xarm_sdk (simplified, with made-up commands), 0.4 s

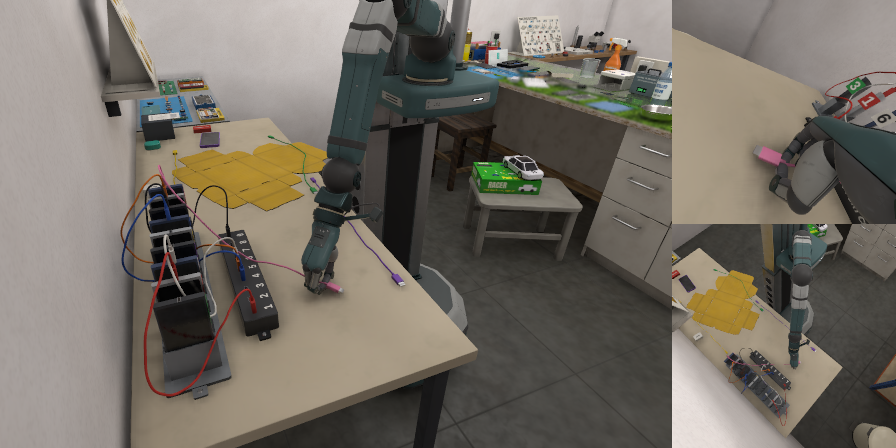R 448 -468 1, -1 1 -100, 62 -78 -2, 0, tips 19 37 105, 20 49 106, 7 44 64. Base. Camera 1071 -693 556, -79 33 -51, 38 92 0
arm.set_servo_cartesian([447.6, -468.4, 1.3, -179.1, 0.2, 38.4])
arm.set_gripper_position(0)
arm.move_thumb(18.7, 37.3, 105.1)
arm.move_index(19.7, 48.7, 106.2)
arm.move_middle(6.9, 44.1, 63.9)
base.move(0.0, 0.0, 0.0)

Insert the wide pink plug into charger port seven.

arm.set_servo_cartesian([447.6, -468.5, 2.4, -179.1, 0.2, 38.4])
arm.set_gripper_position(40)
arm.move_thumb(17.5, 29.8, 107.2)
arm.move_index(17.7, 63.6, 107.8)
arm.move_middle(5.9, 43.8, 70.5)
base.move(-0.2, 0.0, 0.0)
